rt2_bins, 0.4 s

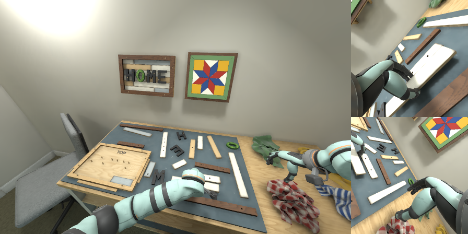R 398 -379 218, 0 0 -100, 99 17 -1, 58, tips 13 4 105, 18 75 106, 3 75 105. L 445 -92 52, 2 0 -100, -98 21 -2, 30, tips 13 -17 104, 18 -59 105, 3 -60 105. Base. Head 0 27. Camera 135 -3 622, 84 0 -54, 0 -100 0

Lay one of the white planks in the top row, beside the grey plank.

0 128 128 128 128 128 128 71 128 128 128 128 128 128 128 128 128 128 131 135 128 128 128 209 128 128 128 128 128 128 128 128 128 128 128 128 128 128
